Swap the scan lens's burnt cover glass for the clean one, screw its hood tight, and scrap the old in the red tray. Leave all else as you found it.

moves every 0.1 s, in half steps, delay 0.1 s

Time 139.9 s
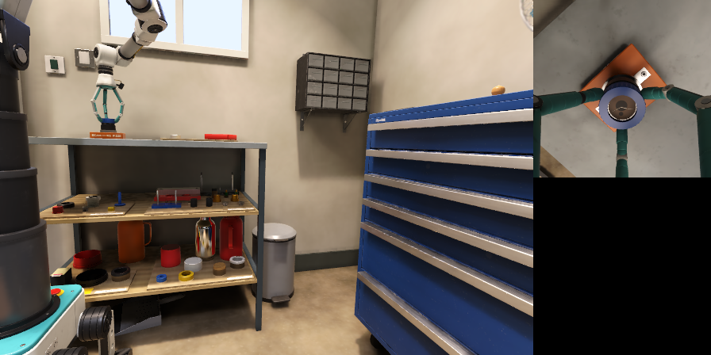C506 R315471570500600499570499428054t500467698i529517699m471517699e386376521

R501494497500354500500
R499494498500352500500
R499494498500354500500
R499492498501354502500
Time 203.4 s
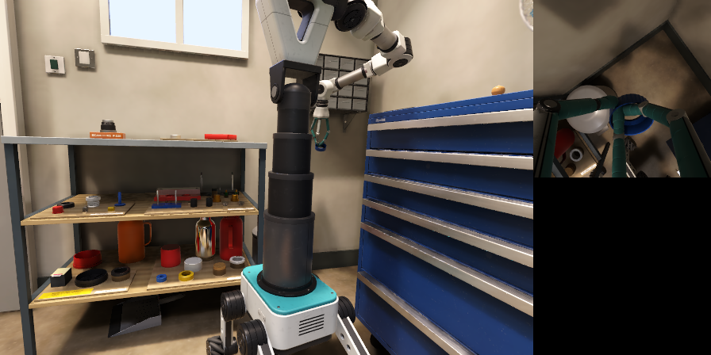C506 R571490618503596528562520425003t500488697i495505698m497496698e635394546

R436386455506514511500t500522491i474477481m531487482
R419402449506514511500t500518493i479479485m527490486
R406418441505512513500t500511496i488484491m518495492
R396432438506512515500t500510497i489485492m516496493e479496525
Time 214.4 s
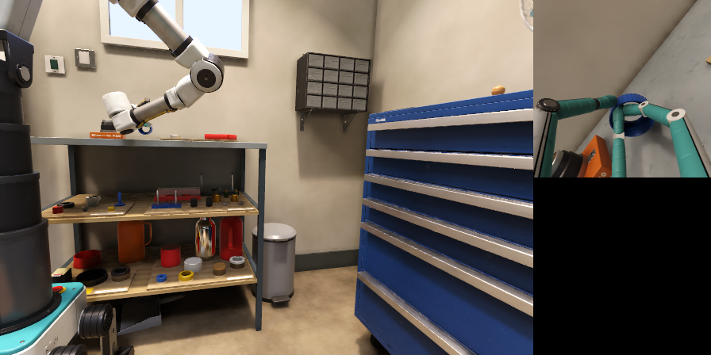C506 R360475565492515598521597487004t500486698i495506698m497496698e449439472

hold
hold
hold
R506496483
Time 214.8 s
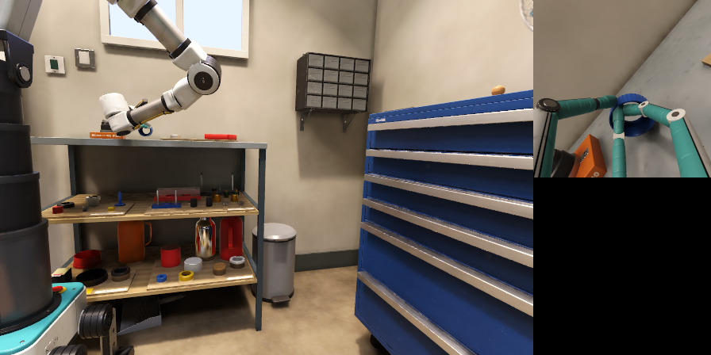C506 R360476565495516599524596486004t500486698i495506698m497496698e447440472

R513494467502502499500
R523496453502508499500
R525496448504516499500
R525502452504522499500e490522485
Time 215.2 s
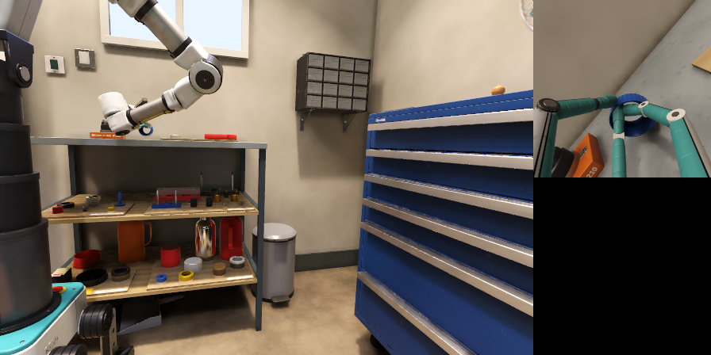C506 R363476560497516599524596485004t500486698i495506698m497496698e449440470

R521504458506526498500e477528489
R516508468506524498500e474530493
R513510478506522498500
R509512484504516499500
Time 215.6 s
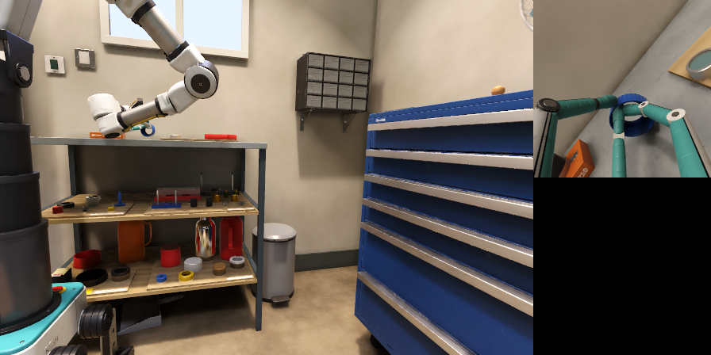C506 R367477554510513599523596485004t500486698i495506698m497496698e446444468

R507512489502512499500
R502508493
hold
hold
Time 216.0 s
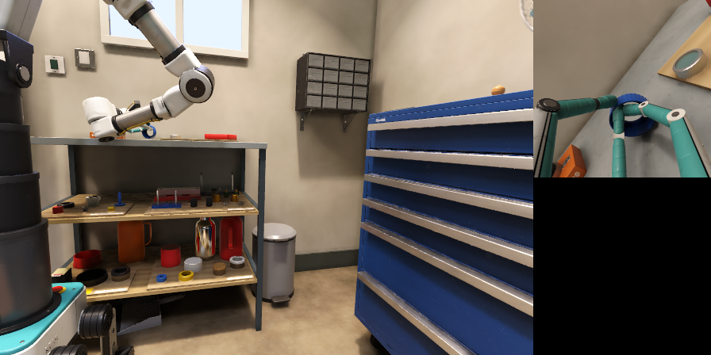C506 R369479552516512598522596485004t500486698i495506698m497496698e442448467

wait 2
R499500496
hold
R499502498
R497502499
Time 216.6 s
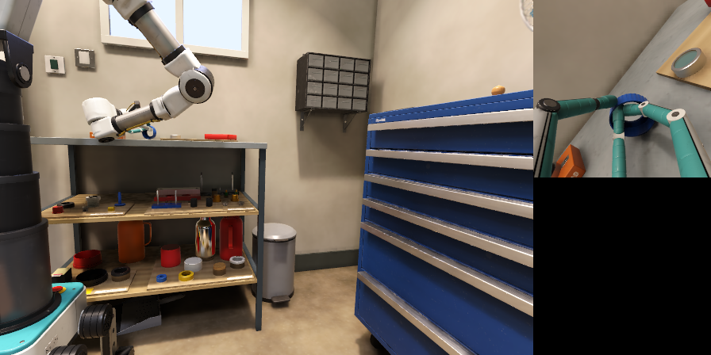C506 R369479552516512598522596484004t500486698i495506698m497496698e442448467

R497502499
R497502497
R499502496
R499502498
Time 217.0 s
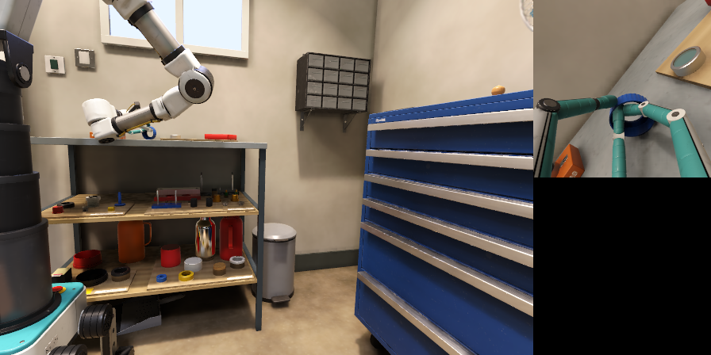C506 R369480552516512598522596484004t500486698i495506698m497496698e442448467

R499502498
R499504498
Rt500516495i486483490m518496492
R497498499t500521492i480481486m524493489
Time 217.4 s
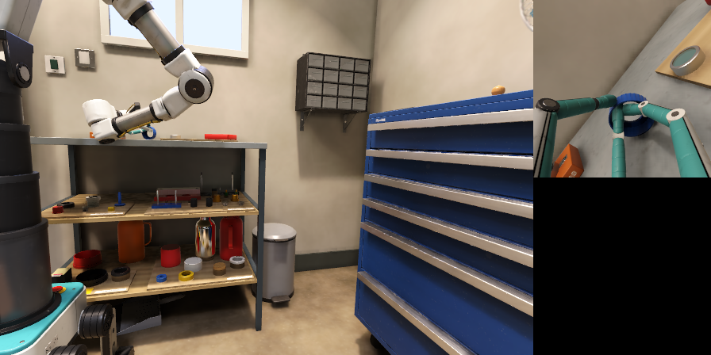C506 R369480552516512598522596485005t500485698i495505698m498495698e442449467

hold
hold
R499498496
hold
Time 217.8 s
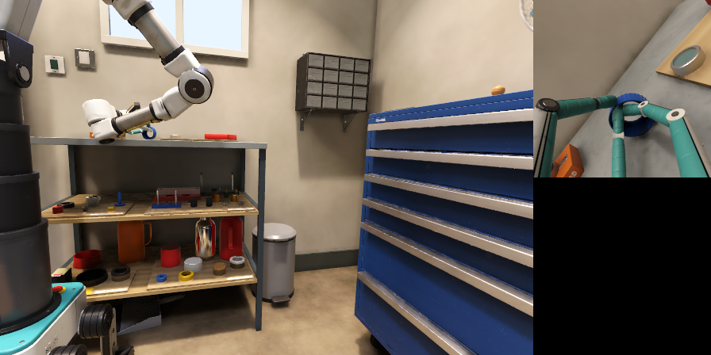C506 R369480552516512598522596485005t500486698i495505698m498495698e442449467

hold
Rt500489500i500500501m501500500
Rt500491499i500500501m501500500
Rt500491499i499500500
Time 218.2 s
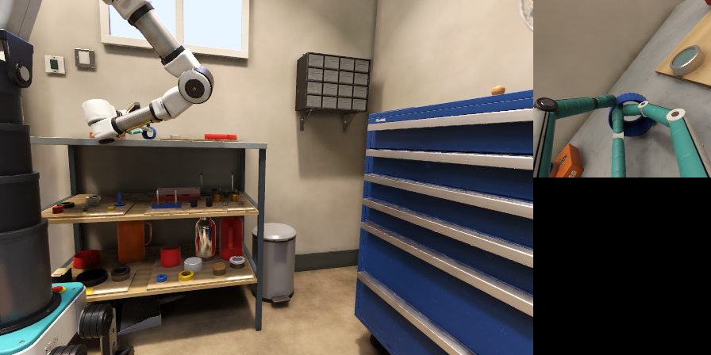C506 R369481552516512598522596484009t500481697i495506699m498494698e442449467

Rt500488500i499499499m500501500
Rt500487502
Rt500491502
hold
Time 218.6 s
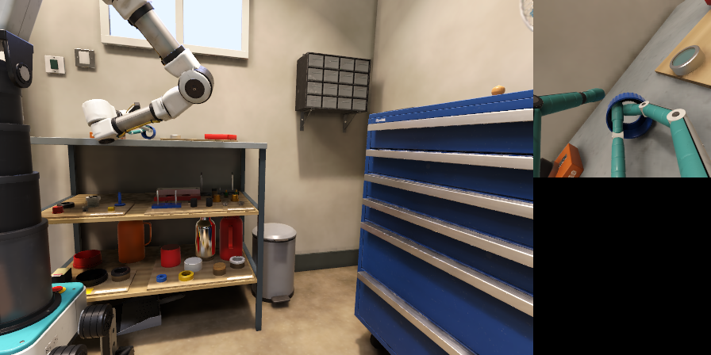C506 R369480552516512598522596484019t500466698i496506699m498494697e442449467

hold
hold
hold
hold
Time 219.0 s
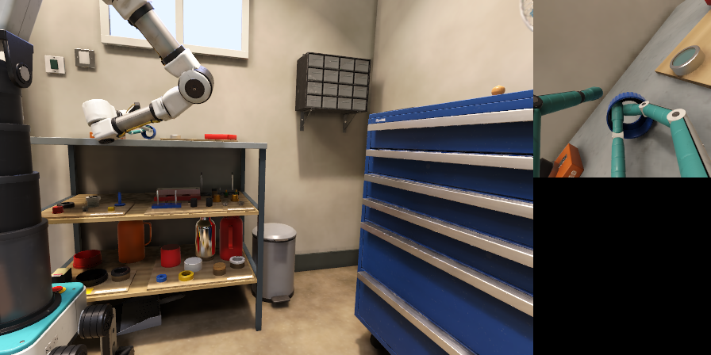C506 R369480552516512598522596484020t500465699i496506699m498494697e442449467

R497500497
R497502497
R498502494
R497502493
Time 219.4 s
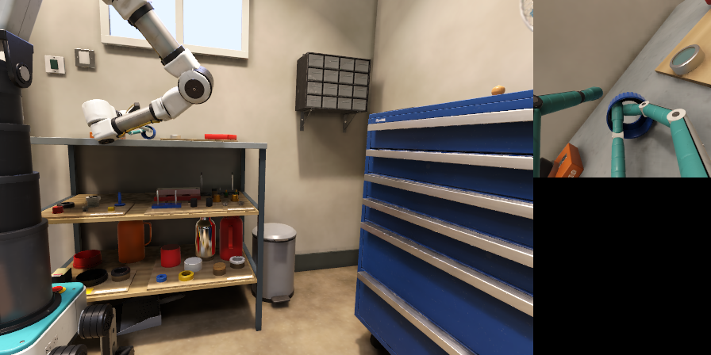C506 R369481552516512598522596484020t500465699i496506699m498494697e442449467

R497502486
R493500481
R493498475
R491494471
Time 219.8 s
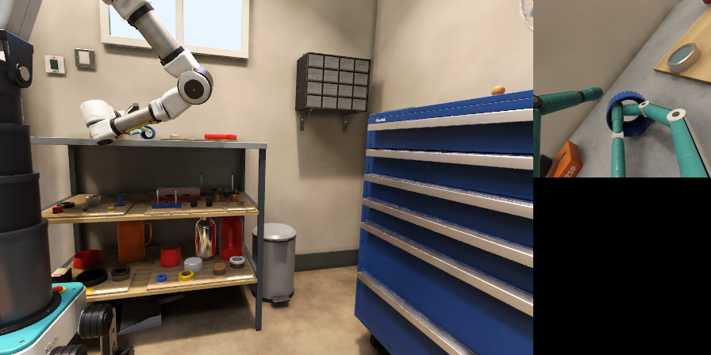C506 R369481550516512598522596484020t500465699i496506699m498494697e441449466

R491486469496500501500
R491478469490500502500
R490470474480500503500
R492464479475500503500
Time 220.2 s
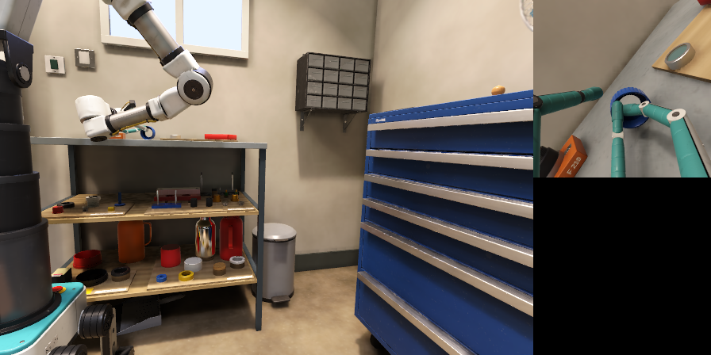C506 R367480546516515597521596481020t500465699i496506699m498494697e442450465

R495460487474500503500
R497462493476500505500
R497472497
R497484497492500501500
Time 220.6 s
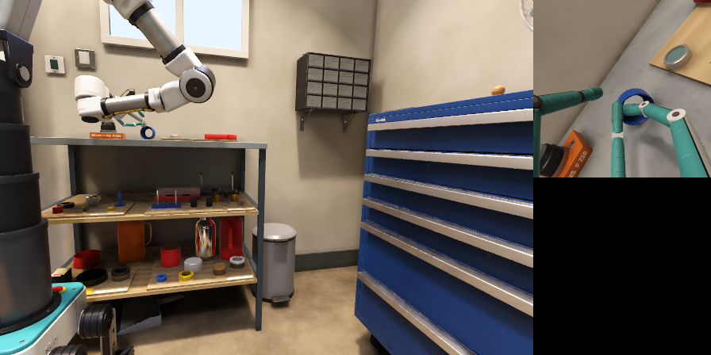C506 R367475544515530594519593468020t500465699i496506699m498494697e443448465

hold
hold
hold
R499492498493502503500t500513500i522507500m483516502
R498488501483504506500t500508500i527510500m478519502
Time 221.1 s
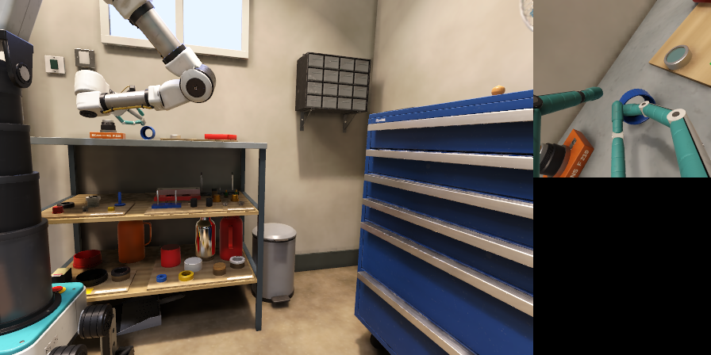C506 R366474543515532593519592465020t500465699i496506699m498494697e443448466

R500484504472506510500t500499501i529509501m476519502
R500484506464506513500t500487500i521508500m482512500
R501488508461506515500t500484500i517507500m484510500
R500492506458506513500t500483500i515508500m485509500
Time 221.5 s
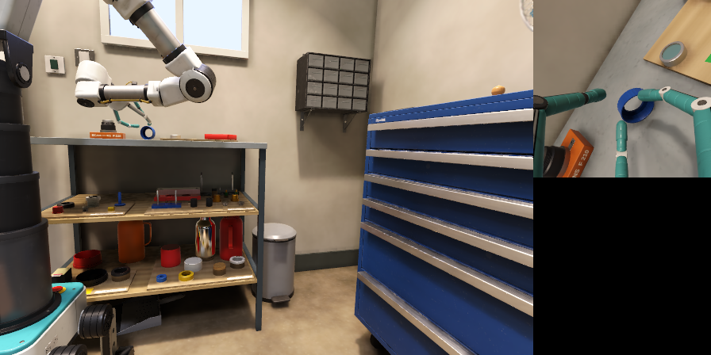C506 R367473544516544588513588453053t500467700i528517700m472516700e443447467

R501496508456506514500t500483500i515508500m485509500
R501500508456506514500t500488500i511506500m489507500
R501504508457506516500m494504500
R501506508457506516500
